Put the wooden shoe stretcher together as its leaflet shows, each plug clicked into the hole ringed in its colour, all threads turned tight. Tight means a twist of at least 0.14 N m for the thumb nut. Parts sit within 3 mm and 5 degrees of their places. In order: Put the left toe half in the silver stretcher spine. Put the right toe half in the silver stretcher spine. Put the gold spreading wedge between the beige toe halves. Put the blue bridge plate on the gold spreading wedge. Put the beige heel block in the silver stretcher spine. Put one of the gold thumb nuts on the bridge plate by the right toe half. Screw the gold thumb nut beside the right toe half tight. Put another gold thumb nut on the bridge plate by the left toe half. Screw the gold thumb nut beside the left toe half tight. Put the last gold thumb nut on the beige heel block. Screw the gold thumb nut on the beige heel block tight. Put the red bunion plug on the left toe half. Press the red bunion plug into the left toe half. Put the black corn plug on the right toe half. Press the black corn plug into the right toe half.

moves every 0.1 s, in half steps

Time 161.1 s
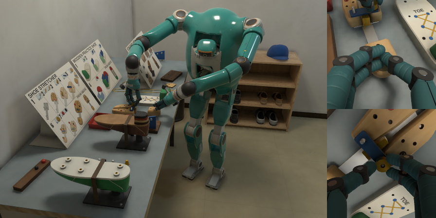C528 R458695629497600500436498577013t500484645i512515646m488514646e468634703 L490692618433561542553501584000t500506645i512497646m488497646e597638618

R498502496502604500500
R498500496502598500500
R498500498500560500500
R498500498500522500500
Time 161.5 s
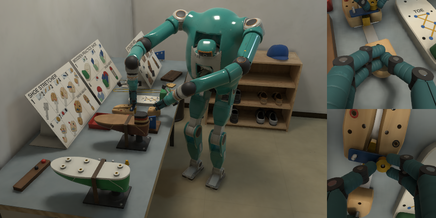C528 R458695628497600502486498599013t500484645i512515646m488514646e470636701 L490692618433561542553501584000t500506645i512497646m488497646e597638618

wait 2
Rt500504499i500497499m500498499
Rt500501500i500499500m500499500
Rt500499500i500501500m500501500
Rt500498500i500502500m500502500
Rt500496500i500503500m500503500
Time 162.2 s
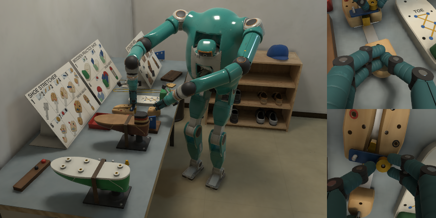C528 R458695628497600502487498599016t500483645i512517647m488516646e470635701 L490692618433561542553501584000t500506645i512497646m488497646e597638618

Rt500496500i500504500m500504500
R500502500i500503500
hold
R500502500500494500500t500499500m500502500
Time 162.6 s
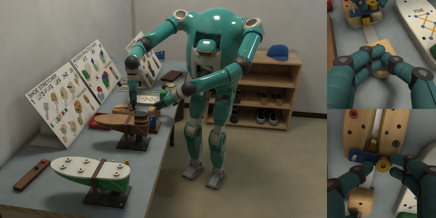C528 R458695628497600502486498599023t500479645i512520647m488520646e470636701 L490692618433561542553501584000t500506645i512497646m488497646e597638618

R500500500500458500500t500499500i500501500e491492507
R500498502498418498500
R500496504498398498500
R498496504498394498500t500499500
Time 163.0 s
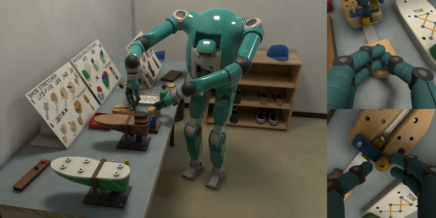C528 R458694629498600500433499575025t500479645i512521647m488521646e468634703 L490692618433561542553501585000t500506645i512497646m488497646e597638618

R498498502500394498500
R498498500500396498500
R498498500500396498500e496484500
R498498500500394500500
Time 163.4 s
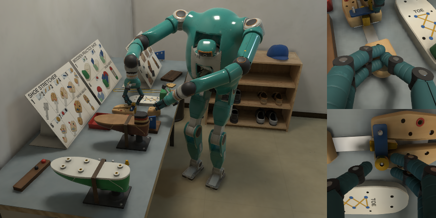C528 R458694629499600499400499506026t500478645i512521647m488521646e467632704 L490692618433561542554501584000t500506645i512497646m488497646e597638618

R498496500500394500500
R500502502500396500500
R498502500500396500500
R498500500500394500500
